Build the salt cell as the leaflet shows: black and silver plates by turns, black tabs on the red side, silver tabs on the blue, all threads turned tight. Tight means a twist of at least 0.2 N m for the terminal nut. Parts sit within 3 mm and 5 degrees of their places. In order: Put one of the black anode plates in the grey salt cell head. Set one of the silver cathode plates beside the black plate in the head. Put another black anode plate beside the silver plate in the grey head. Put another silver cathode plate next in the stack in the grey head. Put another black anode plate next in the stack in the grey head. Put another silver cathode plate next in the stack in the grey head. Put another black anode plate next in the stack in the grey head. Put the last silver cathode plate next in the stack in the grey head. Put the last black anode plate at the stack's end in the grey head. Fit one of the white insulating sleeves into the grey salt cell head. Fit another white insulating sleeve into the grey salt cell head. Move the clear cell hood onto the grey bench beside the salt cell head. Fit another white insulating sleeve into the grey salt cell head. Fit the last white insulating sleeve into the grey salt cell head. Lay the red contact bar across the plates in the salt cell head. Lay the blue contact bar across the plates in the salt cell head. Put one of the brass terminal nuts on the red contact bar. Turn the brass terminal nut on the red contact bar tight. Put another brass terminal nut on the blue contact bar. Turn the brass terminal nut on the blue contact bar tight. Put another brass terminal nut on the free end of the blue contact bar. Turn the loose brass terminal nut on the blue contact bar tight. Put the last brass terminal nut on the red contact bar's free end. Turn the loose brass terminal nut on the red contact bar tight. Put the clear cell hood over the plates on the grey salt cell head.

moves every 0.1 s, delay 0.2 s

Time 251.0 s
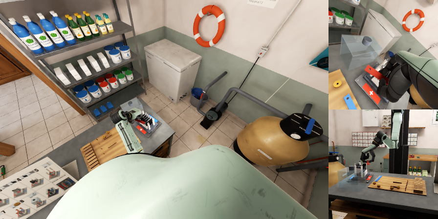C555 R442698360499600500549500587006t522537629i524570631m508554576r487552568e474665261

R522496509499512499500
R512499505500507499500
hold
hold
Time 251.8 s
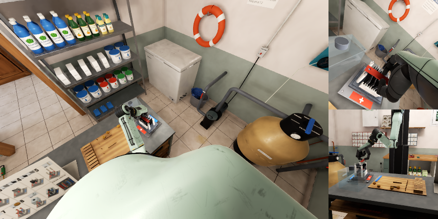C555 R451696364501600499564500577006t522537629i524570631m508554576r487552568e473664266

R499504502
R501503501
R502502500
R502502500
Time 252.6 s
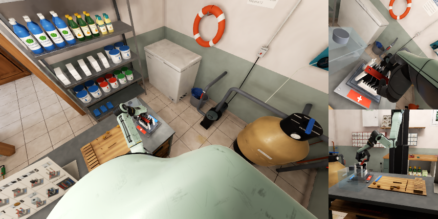C555 R451700364508599493566500575006t522537629i524570631m508554576r487552568e470662269

R500500499
hold
hold
R500502500500501500500i502492495r500500499
R500504500
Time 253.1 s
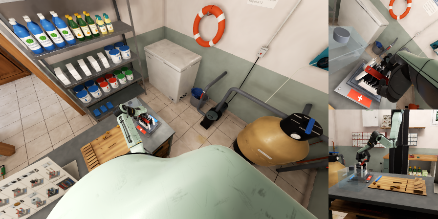C555 R450701364508599493566500575006t522537629i524570631m508554576r487552568e470662269

R500503501500499500500
hold
R500501500
R500501499500501500500
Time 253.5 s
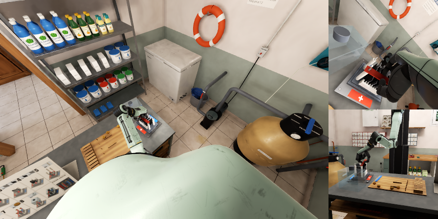C555 R450702364508599493566500576006t522537629i525570631m508554576r487552567e470662269

R499501499500503500500
R499501499
R500501500
R500501501500499500500
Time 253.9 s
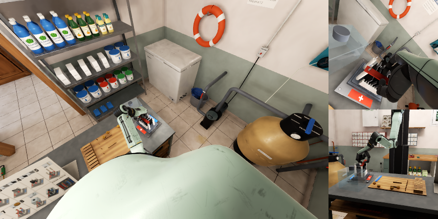C555 R450702364508599493567500574006t522537629i525570631m508554576r487552567e470662269

R500503500
R500505500500499500500
R500506500
R500508500
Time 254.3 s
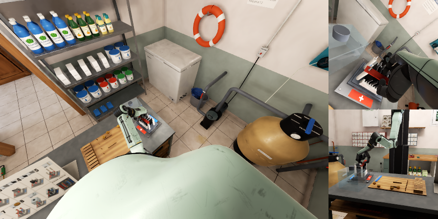C555 R450703364508599493567500574006t522537629i525570631m508554576r487552567e470662269

hold
hold
Rt502506498i501494497
R500501500t500502499i500498499
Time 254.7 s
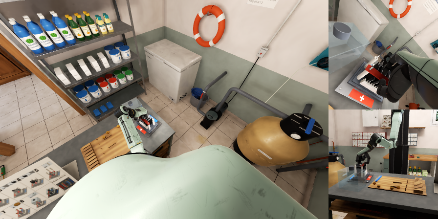C555 R450705364508599493566500575006t522537629i525570631m508554576r487552567e470662269

Rt500499500i500501500
hold
Rt500498500i500501500
Rt500498500i500502500
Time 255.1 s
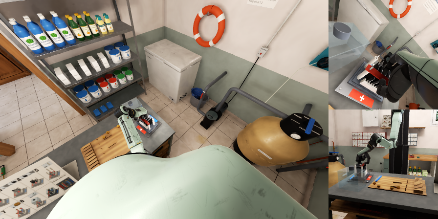C555 R450705364508599493566500575007t522537629i525571631m508554576r487552567e470663269

Rt500496500i500503500
Rt500494500i499509500m500499504r500499503
Ri498509500m500500507r500499506
Rt500498500m500500507r500499506
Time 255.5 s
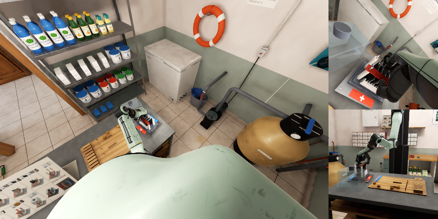C555 R450705364508599493566500575010t522534629i525573631m508554576r487552567e470663269

Rt500501500m499500507r500499507
Rm499499506r500499506
Rm500499505r500498505
Rm500500503
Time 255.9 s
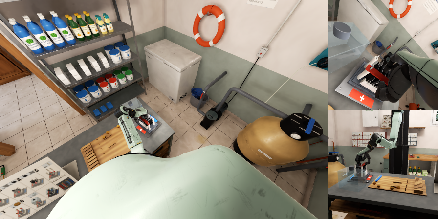C555 R450705364508599493566500575018t522530629i523582631m508553585r487550575e470662269

Rr500499502
Rr500500501
hold
R500497500
R500485499501501500500
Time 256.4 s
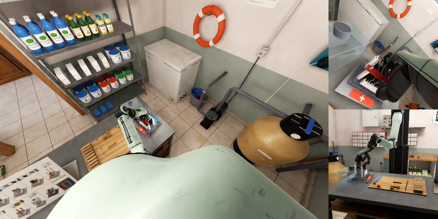C555 R450705364508599493566500575017t522531629i523582631m508553589r487548580e470662269

R498474497501501501500
R489483488501502502500
R481500478501503502500
R477516473501504501500
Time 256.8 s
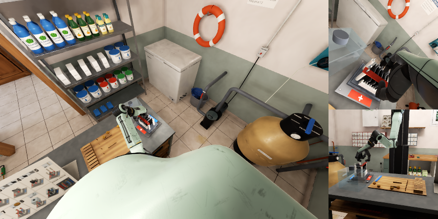C555 R449698363507600494567500574017t522531629i523582631m508553589r487548580e470662269

R475526471501504502500
R476530471502504502500
R477529473502504502500
R479528475501503502500
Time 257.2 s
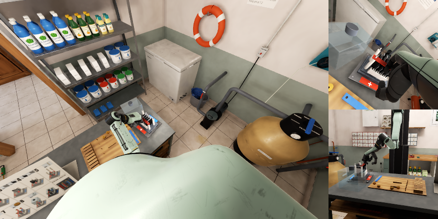C555 R438707349504600497572499569017t522531629i523582631m508553589r487548580e469665261

R481526478501503502500
R487527484501503502500
R492526491501502502500
R497516496
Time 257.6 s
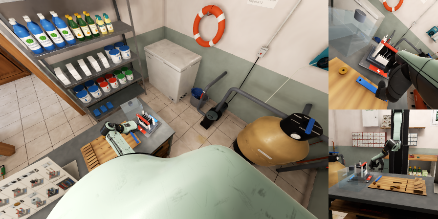C555 R430718341502600499575499566017t522531629i523582631m508553589r487548580e469665257

hold
hold
hold
R499509499500501500500
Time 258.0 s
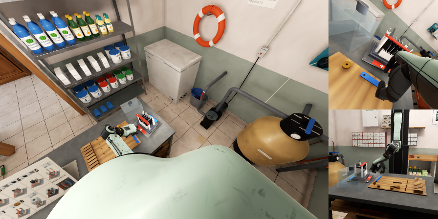C555 R429724339500600500576500565017t522531629i523582631m508553589r487548580e469666255

R499518499500502500500
R499520500
R500518500
R500515500
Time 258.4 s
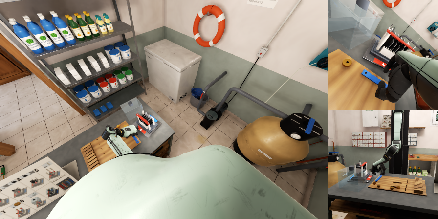C555 R428730339500600500577500563017t522531629i523582631m508553589r487548580e468665256

R500512499
R500510500
R500509500
R500506500
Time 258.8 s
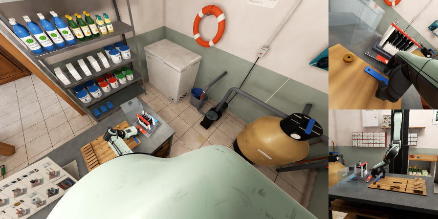C555 R428736339500600500577500564017t522531629i523582631m508553589r487548580e468665257

hold
hold
Rt500502500
Rt500505500
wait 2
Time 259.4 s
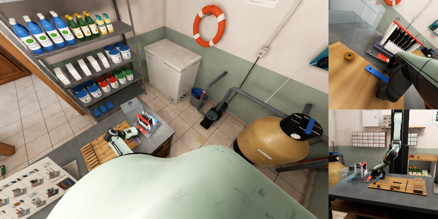C555 R428738339500600500577500564017t522532629i523582631m508553589r487548580e468665257

hold
Rt500501500
Rt500501500
Rt500501500
Rt500502500
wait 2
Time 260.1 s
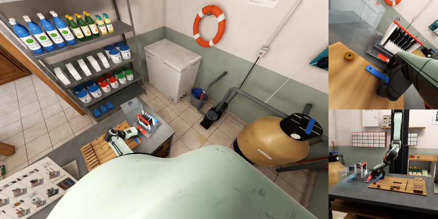C555 R428738339500600500577500564011t522537629i523582631m508553589r487548580e468665257

hold
Rt500501500
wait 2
Rt500498499i500497499r500500499
Rt500500499i501496499m500500497r500500497
Rm500500496r500500496
Rt500501499
Ri500496499m500500496r500500497
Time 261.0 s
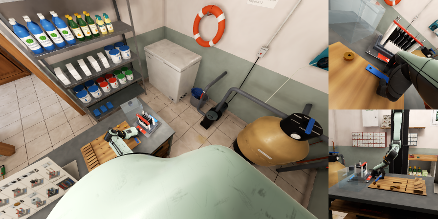C555 R428738339500600500577500564010t522537628i523581630m508553588r487549578e468665257

Rr500501497
hold
hold
Rm500500499
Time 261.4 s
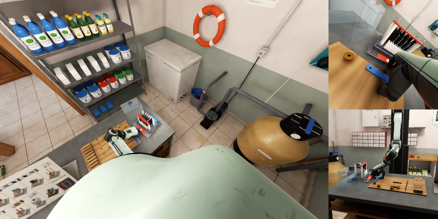C555 R428737339500600500577500563009t522538627i523580630m508553583r487549574e468665257

R499500499
hold
Rt500501500
Rt500502500i500498499r500500499
Rt500498501i500500501m500500507r500499507
Rt500501501i500497501r500499507
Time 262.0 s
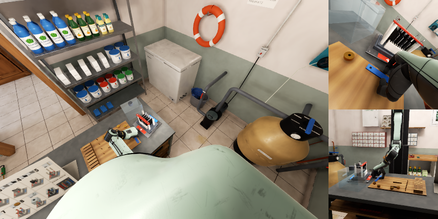C555 R428738339500600500577500564007t522539627i523577629m508553582r487550573e468665257

Rt500502501i500497501m500500506
Ri501496501
Rt500503500i501495500
Rt500499499i500499499
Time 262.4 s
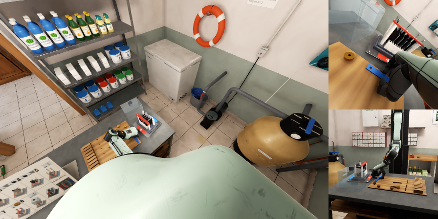C555 R428737339500600500577500564005t523540628i524575630m508552589r487549580e468665257

Rt500502498i500497498m500500498r500500498
Rm500500496r500500496
Rt500503499
Rt500504499i500496499m500500496r500500496
Ri501496499m500500496r500500497
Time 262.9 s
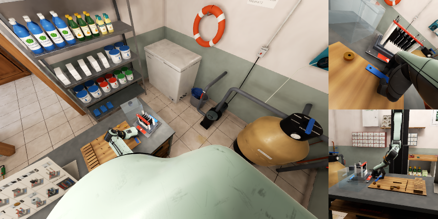C555 R428737339500600500577500564005t522539628i524574630m508552587r487549578e468665257

Rt501505498i501495498m500500496r500500497
Rt501506498i501494498m500500496r500500497
Rm500500497r500501497
R500497500t501507497i501493497m500500497r500501497
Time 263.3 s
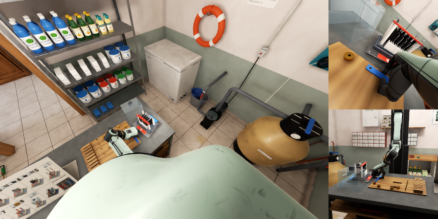C555 R428737339500600500577500564004t522539628i524573630m508553582r487549573e468665257

R500489500t501508497m500501497r500501497
R500483501
R500482500500499500500m500501498r500501498
R501482500
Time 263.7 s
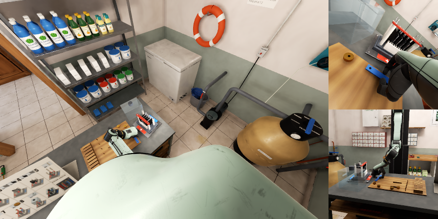C555 R428734339500600500577500564005t522539629i524573631m508553578r487550570e468665256

R501479501500499500500
R502475503500498500500r499501499
R504471505500497500500
R507468508500497500500
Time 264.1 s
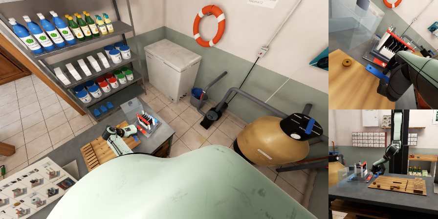C555 R429725339500600500576500565005t523540629i524573631m508554576r487551568e470666255

R511466513500497500500
R516466519500497500500
R521467525500497500500
R525470529500496499500
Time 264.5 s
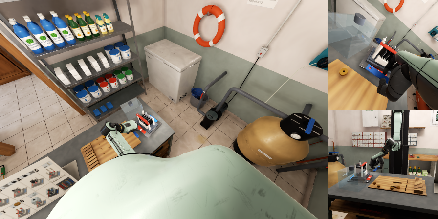C555 R432713343500600500573500568005t523540629i524573631m508554576r486551567e471666256

R529475533500496499500
R530479535500496500500
R530481535500496500500
R529483533501497499500
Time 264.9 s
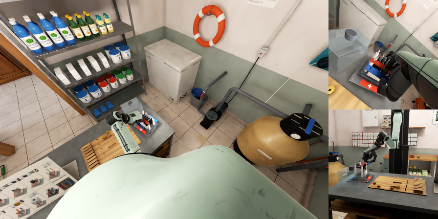C555 R444698357500600500569501573005t523540629i524573631m508554576r486551567e472664264

R527484531501497499500
R522493525501497500500
R515508517
R508516509
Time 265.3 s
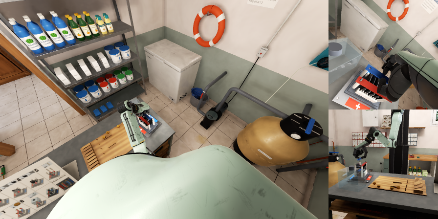C555 R457691372500600499564501576005t523540629i524573631m508554576r486551567e473662272

R503510503
hold
hold
R496505498496501494500
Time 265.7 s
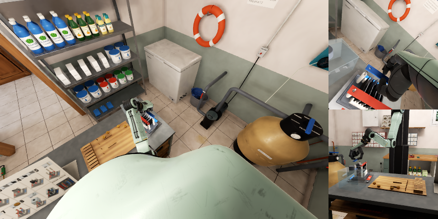C555 R460696375499600500564501577005t523540629i524573631m508554576r486551567e474662272

R494509497492501490500
R495507499494501493500
R499504501
R501502501
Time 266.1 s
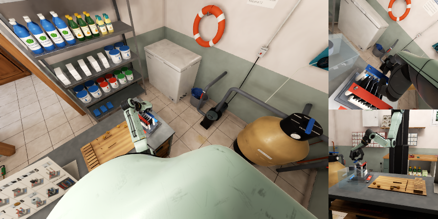C555 R459698374507600494565500576005t523540629i524573631m508554576r486551567e472660275

R502502500500500500500
R502503501
R501503501
R499503500
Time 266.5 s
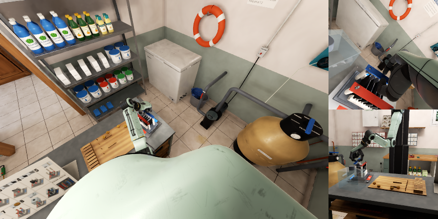C555 R459699375509599492565500576005t522540629i524573631m508554576r486551567e471660276

R499503499
R499502498
hold
hold
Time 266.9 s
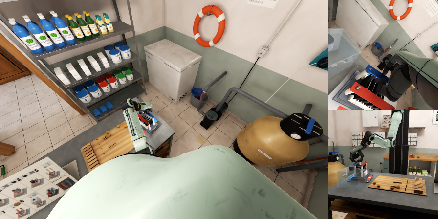C555 R459701375510599492565500576005t522540629i524573631m508554576r486551567e471660276

hold
R500502501500499500500
R500504501500498500500
R501503500500498500500
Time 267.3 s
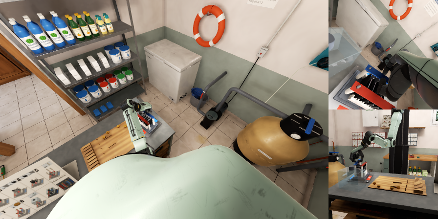C555 R459701374509599492565500576005t522540629i524573631m508554576r486551567e471660276

R501501500500498500500
R500501500500500500500
R499501500500502500500
R499501499500502500500
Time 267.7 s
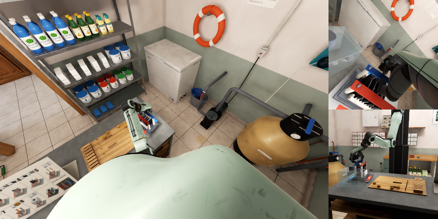C555 R459702375510599492563500578005t523540629i524573631m508554576r486551567e472660275

R500501499500502500500
R500501500500500500500
R500501501
R500504500500499500500
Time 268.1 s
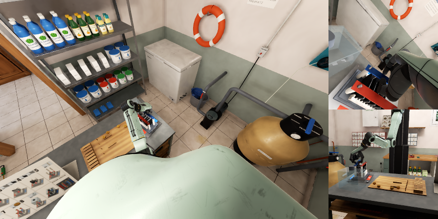C555 R459703375510599492565500576005t523540629i524573631m508554576r486551567e471660275

R500507500
R500505500
hold
R500500500
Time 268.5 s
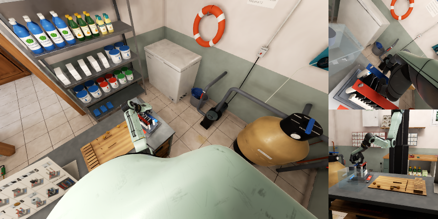C555 R459705374510599492564500577005t523540629i524573631m508554576r486551567e472660275

hold
Rt501506497i501495498
Rt500502499i500498499
Rt500499500i500501500
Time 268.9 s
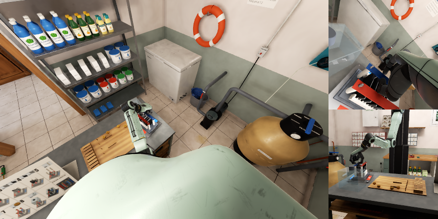C555 R459705375510599492564500577005t523540629i524573631m508554576r486551567e472660275

hold
Rt500498500i500501500
Rt500498500i500502500
Rt500496500i500504500m500499504r500498504
Rt500493500i499507500m500500507r501497507
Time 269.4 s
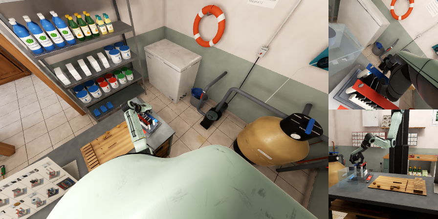C555 R459705375510599492564500577007t523538629i524575631m508554576r486551567e472660275

Rm500500507r501498509
Rm500500507r501499507
Rm500499506r500500505
Rm500499505r500500503
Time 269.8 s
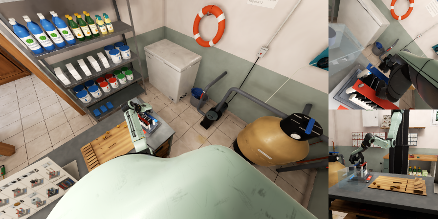C555 R459705375510599492564500577016t522532629i523581631m508553583r487549575e472660275

hold
Rr500500501
Rm500500501
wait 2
R500492500
R500483500
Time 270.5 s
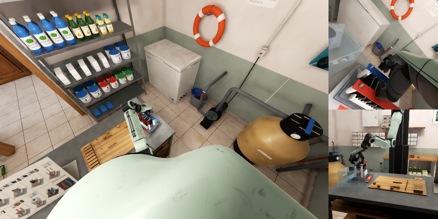C555 R459705375510599492564500577016t523531629i523582631m508552589r487549579e472660275

R500479500
R500481499
R500488500
hold
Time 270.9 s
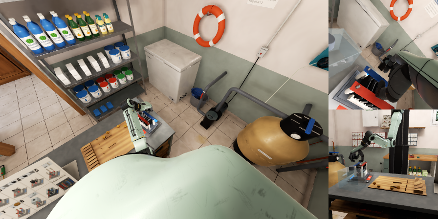C555 R459699375510599492564500577017t523531629i523582631m508552590r487549579e471660276

hold
hold
hold
Rt500497505i500505507m500500505
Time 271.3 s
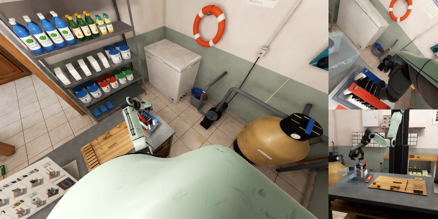C555 R459696375510599492564500577017t523531629i523582631m508552590r487549579e471660277

Rt500486516i501518517m499502524
Rt499472520i504533519m498526549
Rt498464514i507536511m500564553
Rt498471504i506521502m501563534
Rt498484498i504507499m502546511
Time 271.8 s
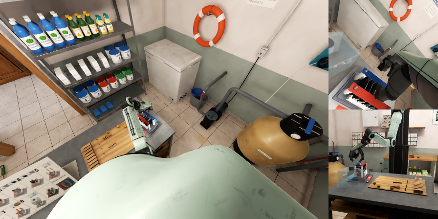C555 R459696375510599492564500577055t522511647i525609650m506563628r487549579e471660277

Rt499493498i502504499m501521500
hold
hold
Rt500499500
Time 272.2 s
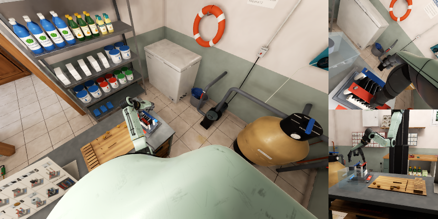C555 R459696375510599492564500577115t520488648i530623649m508623650r487549579e471660277

hold
hold
R496484499500496500500t500505501i500498501m500499500
R489471497501491501500t500509501i500493501m500496500
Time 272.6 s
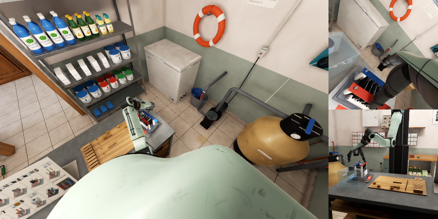C555 R459696375510599492564500577115t520487647i530625649m508625650r487549579e471660277

R475475494501489501500t500511501i500489501m500492500
R462488491501488501500t500511500i500488500m500490500
R453499490501487502500t500510500i500490500m500489500
R449507490500487502500t500511500i500490500m500489500
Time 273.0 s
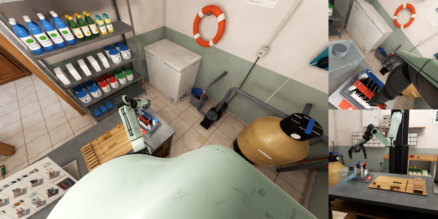C555 R449686372509599495551499586098t520499649i530614650m508618650r487549579e468660275

R449511490500487502500t500511500i500489500m500489500
R450511490501487503500t500511500i500489500m500489500
R450510489501486503500t500511500i500489500m500489500
R449511489500486503500t500510500i500489500m500489500
